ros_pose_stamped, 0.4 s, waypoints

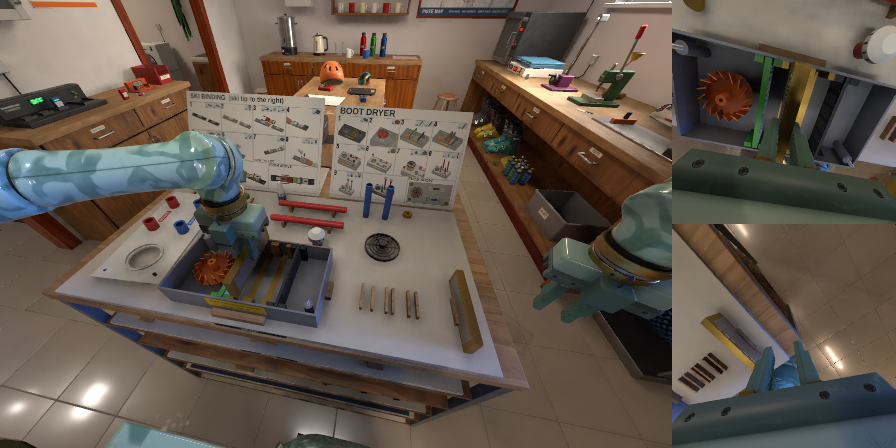R 385 -310 139, 0 0 -100, -42 -91 0, 28. L 415 248 124, 0 0 -100, 0 -100 0, 15. Base. Camera 156 14 494, 71 12 -70, 17 -98 0
right_pose: {position: {x: 0.3847, y: -0.3103, z: 0.1386}, orientation: {x: -0.977, y: 0.214, z: -0.001, w: 0.000}}
right_gripper: {position: 0.0278}
left_pose: {position: {x: 0.4154, y: 0.2477, z: 0.1242}, orientation: {x: -1.000, y: 0.001, z: -0.001, w: 0.000}}
left_gripper: {position: 0.0153}
base: {forward: 0.0000, left: 0.0000, turn_left: 0.000}

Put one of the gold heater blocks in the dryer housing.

right_pose: {position: {x: 0.3849, y: -0.3104, z: 0.1384}, orientation: {x: -0.977, y: 0.214, z: -0.001, w: 0.000}}
left_pose: {position: {x: 0.4159, y: 0.2476, z: 0.1199}, orientation: {x: -1.000, y: 0.001, z: -0.029, w: 0.001}}
left_gripper: {position: 0.0000}
